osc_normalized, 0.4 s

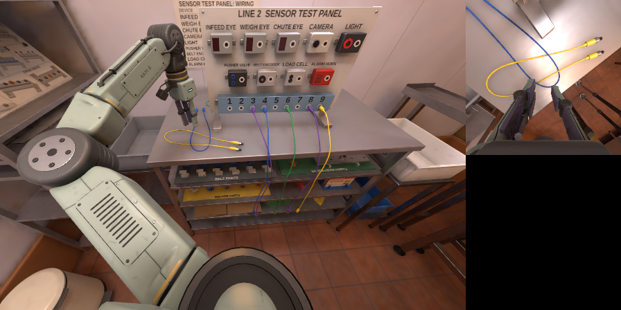R 705 255 995, 0 -8 -100, -44 -89 8, 29. Base. Head 10 45. Camera 237 14 1315, 70 12 -71, 17 -99 0

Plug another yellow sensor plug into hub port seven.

[-0.039, -0.373, -0.071, -0.052, -0.072, -0.713, 0.52, 0.000, 0.000, 0.000, 0.000, 0.000]
